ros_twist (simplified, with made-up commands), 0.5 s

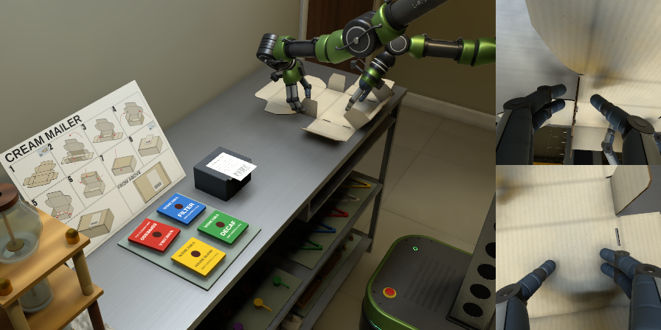R 455 -46 23, 41 -6 -91, -2 -100 6, 62, tips 0 -41 146, 12 38 147, -12 39 147. L 574 93 37, -42 0 -91, 1 -100 0, 34, tips 0 26 145, 12 -25 146, -12 -26 146. Base. Camera -122 1429 891, 46 -66 -59, -82 -57 0

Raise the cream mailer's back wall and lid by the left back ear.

right_twist: {linear: {x: 0.000, y: 0.000, z: 0.000}, angular: {x: 0.00, y: 0.00, z: 0.00}}
right_gripper: {position: 0.067}
right_thumb: {thumb_x: 0.000, thumb_y: 0.005, thumb_z: 0.001}
right_index: {index_x: 0.000, index_y: 0.000, index_z: 0.000}
right_middle: {middle_x: 0.000, middle_y: -0.002, middle_z: 0.000}
left_twist: {linear: {x: 0.000, y: 0.000, z: 0.000}, angular: {x: 0.00, y: 0.00, z: 0.00}}
left_gripper: {position: 0.020}
left_thumb: {thumb_x: 0.000, thumb_y: -0.012, thumb_z: 0.000}
left_index: {index_x: 0.000, index_y: 0.013, index_z: 0.000}
left_middle: {middle_x: 0.000, middle_y: 0.011, middle_z: 0.000}
cmd_vel: {linear: {x: 0.000, y: 0.000}, angular: {z: 0.000}}
